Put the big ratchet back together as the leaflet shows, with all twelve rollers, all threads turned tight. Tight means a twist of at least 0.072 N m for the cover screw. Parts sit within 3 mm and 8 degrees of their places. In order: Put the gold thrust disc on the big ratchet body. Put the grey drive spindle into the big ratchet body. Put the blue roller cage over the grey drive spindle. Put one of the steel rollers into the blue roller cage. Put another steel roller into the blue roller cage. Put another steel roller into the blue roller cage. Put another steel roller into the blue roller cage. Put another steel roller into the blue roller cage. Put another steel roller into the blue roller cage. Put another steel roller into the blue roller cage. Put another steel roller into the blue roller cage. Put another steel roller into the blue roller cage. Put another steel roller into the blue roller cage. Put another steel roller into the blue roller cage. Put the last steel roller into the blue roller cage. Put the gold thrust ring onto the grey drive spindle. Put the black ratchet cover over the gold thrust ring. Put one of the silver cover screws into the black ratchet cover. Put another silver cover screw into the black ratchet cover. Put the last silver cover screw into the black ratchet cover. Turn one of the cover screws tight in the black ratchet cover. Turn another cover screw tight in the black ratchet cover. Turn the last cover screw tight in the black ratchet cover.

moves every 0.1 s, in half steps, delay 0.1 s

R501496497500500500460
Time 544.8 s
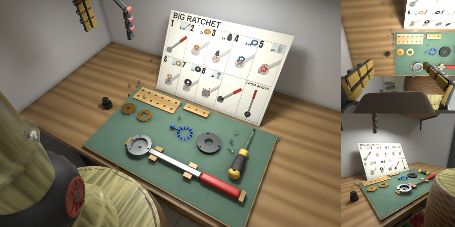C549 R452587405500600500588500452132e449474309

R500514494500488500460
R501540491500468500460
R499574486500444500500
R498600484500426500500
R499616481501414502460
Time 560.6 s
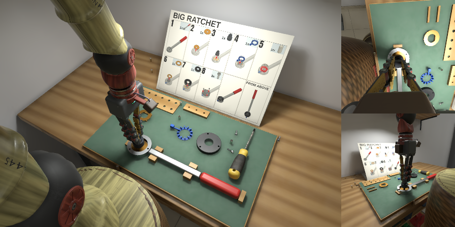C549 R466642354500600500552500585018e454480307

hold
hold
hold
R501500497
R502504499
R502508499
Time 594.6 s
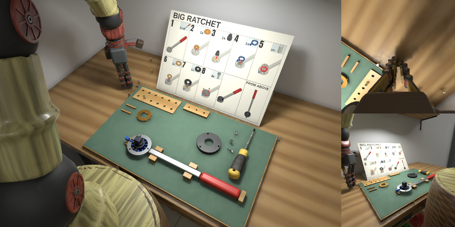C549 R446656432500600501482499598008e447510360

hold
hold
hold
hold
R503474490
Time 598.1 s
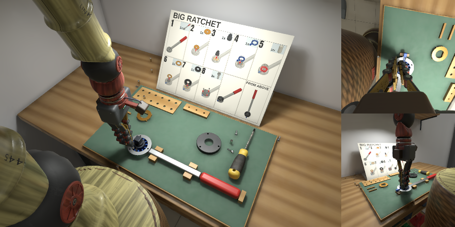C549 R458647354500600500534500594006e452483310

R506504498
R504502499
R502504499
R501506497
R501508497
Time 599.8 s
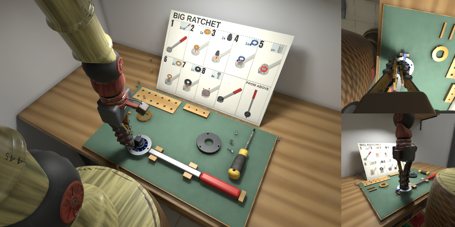C549 R459647354500600500534500594006e452483311

R501500502
R502500499
R504504499
R503504497
R501506497
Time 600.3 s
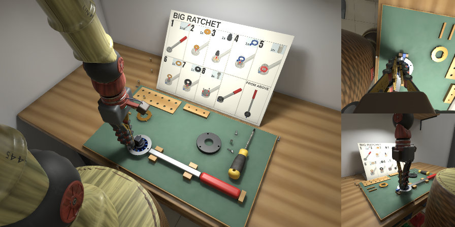C549 R459648355500600500534500594006e452484312

R499506498
hold
R500504496
hold
hold
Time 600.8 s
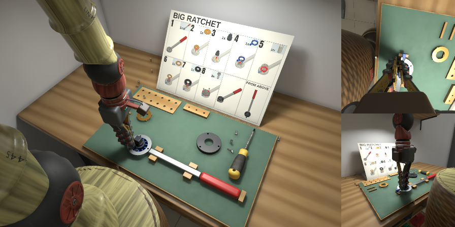C549 R459649355500600500534500594006e452484313

R499494496
R499486496
R499486496
R500490496
hold
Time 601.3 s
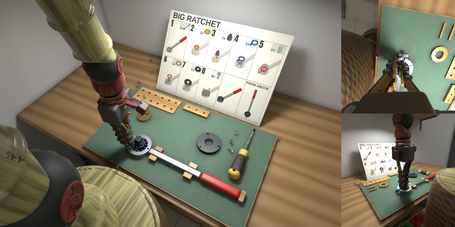C549 R458647354500600500534500594006e452483312

hold
hold
R502498495
R503498492
R504500494
R503502497
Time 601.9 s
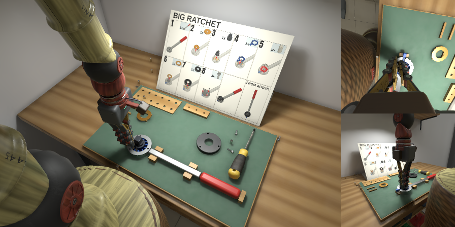C549 R459647354500600500534500594006e452483311

R501504497
R501506497
R501506497
R501506497
R501504497
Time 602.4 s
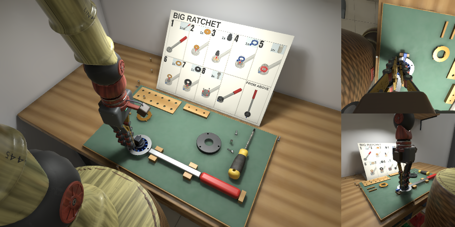C549 R459649354500600500534500594006e453484313

hold
hold
hold
R501496497500500500511
hold
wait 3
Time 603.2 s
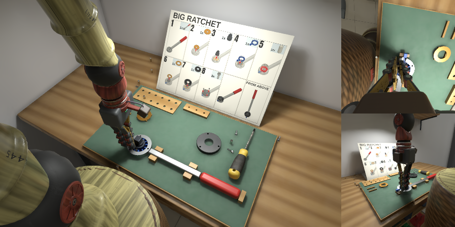C549 R459650354500600499534501594007e453484314

hold
hold
hold
R501484497
R501460497
R501438513500506500500
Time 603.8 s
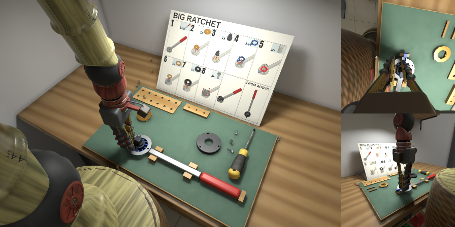C549 R459649354500600499534501594017e453484313

R502426538500518500500
R506442575500534500500
R509474610500548500500
R510506629500556500500
R511516636500560500500
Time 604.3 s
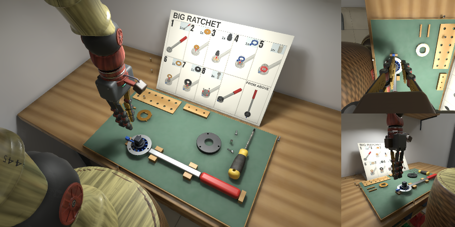C549 R460636367500600500552500585017e452480310

R512514633502560499500
R511512631502560499500
R509512632503560501500
R510512634504560500500
R511512636504560499500
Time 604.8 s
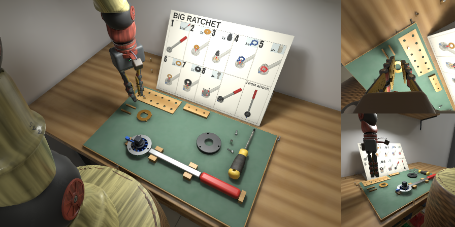C549 R462640401500600498588501548017e454491335

R510514634502558499500
R510514634502558499500
R512514633504560499500
R511512631504560499500
R510512634504560499500
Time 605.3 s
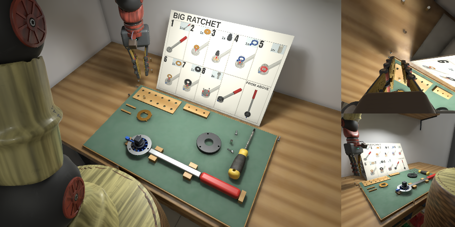C549 R464644436500600498600500499017e456506357

R509512632504560499500
R511514631504558499500
R509516610504550500500
R508524579504536500500
R505522541504520500500
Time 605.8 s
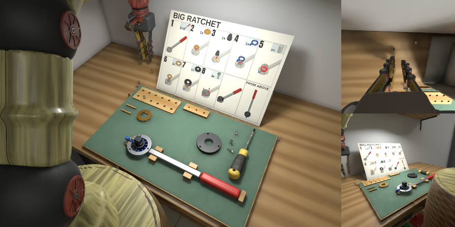C549 R467648468500600499587499452017e457528376

hold
R500498500
R500494496502500499500
hold
hold
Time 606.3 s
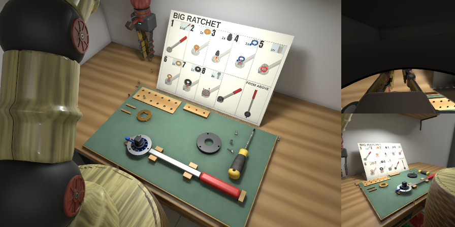C549 R467651474500600500583500444017e458534380

hold
R500500500
R500504500
R500510500
R499512498
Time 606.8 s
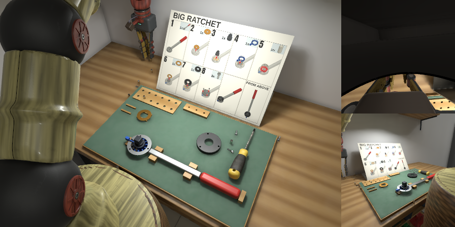C549 R467653474500600500583500444017e458535380

R501512497
R500512496
hold
hold
hold
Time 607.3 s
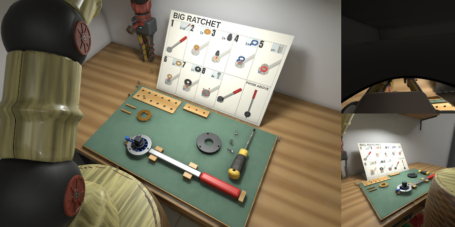C549 R467656474500600500583500444017e458537381

R500496496500500500483
hold
hold
hold
hold
R501496497
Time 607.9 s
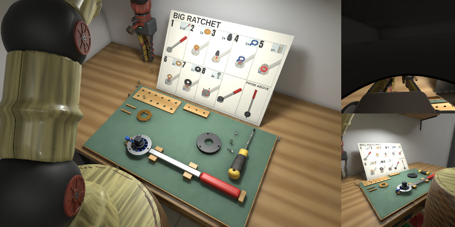C549 R467656474500600500583500444008e458537381

hold
hold
hold
hold
hold
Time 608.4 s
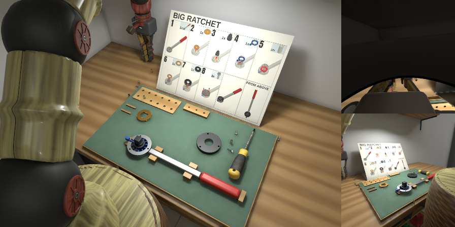C549 R467656474500600500583500444006e458537381

hold
R500472485500498500500
R499450466501492502500
R500442425503478501500
R501460383500464500500
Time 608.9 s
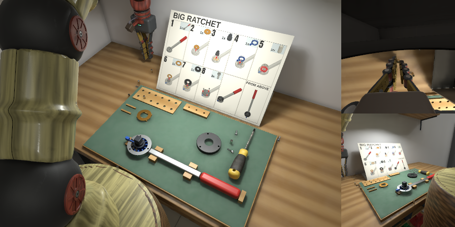C549 R467651471500600501585501447006e458532379

R503472361498458501500
R502474359496456501500
R503476361496456500500
R501478362497456499500
R501478362497456499500
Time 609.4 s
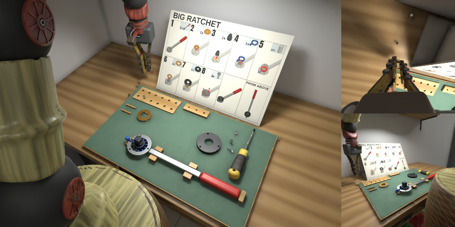C549 R467645437500600501598500481006e458508359

R502476359498456501500
R502476359496456501500
R502478359496456501500
R502478359496456500500
R502476359497456499500
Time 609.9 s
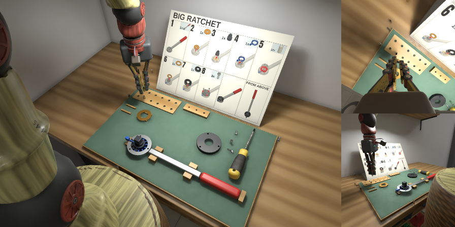C549 R468640403499600501598500519006e457492337

R502476359497456499500
R502476359498454501500
R503478361498454501500
R504478363498456501500
R503484372496458500500
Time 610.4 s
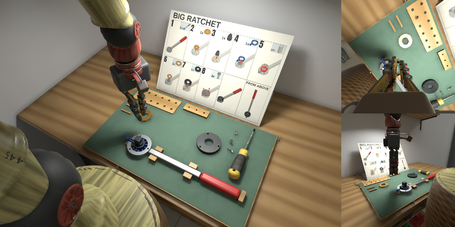C549 R468635368500600502584499554006e455481311

R503494387496462500500
R502520424497474499500
R502544461
R501558487
R501552497
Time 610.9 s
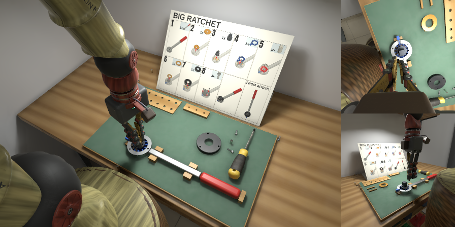C549 R468640347500600500570500572006e453479298

R500530496500500500500
R500508494
R500496496
hold
hold
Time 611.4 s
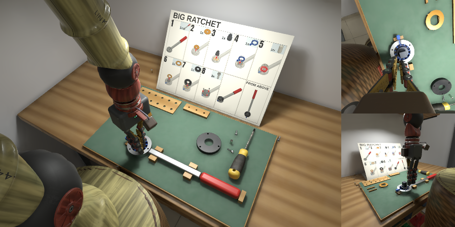C549 R468646347500600500570500572006e455482305

hold
hold
R501498497
R501500497
R501504497
